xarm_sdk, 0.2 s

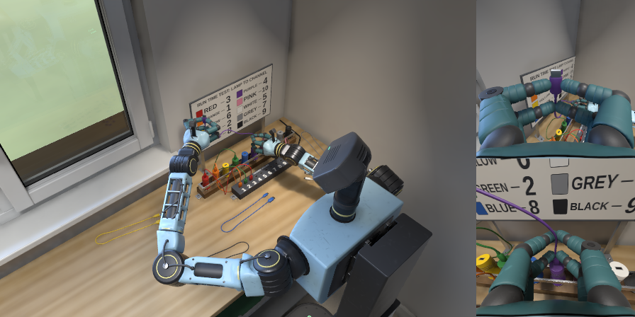R 671 -233 138, 97 13 -23, 12 -99 -5, 0, tips 18 -4 132, 19 7 132, -19 8 131, -19 -8 131. L 609 47 433, 58 -81 0, -81 -58 0, 10, tips 19 13 108, 19 -13 108, -19 -7 108, -19 7 109. Base. Camera -286 624 1294, 56 -44 -70, -64 -77 -2
right.set_servo_cartesian([670.6, -233.3, 138.4, -167.7, -76.6, -5.0])
right.set_gripper_position(0)
right.move_thumb(18.3, -3.6, 131.7)
right.move_index(18.6, 6.9, 132.3)
right.move_middle(-18.6, 7.9, 131.5)
right.move_ring(-18.6, -8.3, 131.4)
left.set_servo_cartesian([609.2, 46.9, 432.7, -46.3, -89.8, 172.0])
left.set_gripper_position(78)
left.move_thumb(18.6, 13.4, 108.2)
left.move_index(18.6, -13.1, 107.9)
left.move_middle(-18.6, -6.8, 108.5)
left.move_ring(-18.6, 6.5, 108.6)
base.move(0.0, 0.0, 0.0)

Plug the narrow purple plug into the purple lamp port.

right.set_servo_cartesian([670.7, -233.7, 137.8, -167.8, -75.9, -4.9])
right.move_thumb(18.3, 8.6, 125.6)
right.move_index(18.6, -12.7, 121.8)
right.move_middle(-18.6, -10.2, 122.5)
right.move_ring(-18.6, 9.8, 122.3)
left.set_servo_cartesian([611.5, 46.2, 431.8, -80.8, -89.9, 206.4])
left.set_gripper_position(0)
left.move_thumb(18.6, 12.2, 107.5)
left.move_index(18.6, -10.9, 106.9)
left.move_middle(-18.6, -3.5, 106.4)
left.move_ring(-18.6, 3.1, 106.5)
base.move(0.1, 0.2, 0.0)
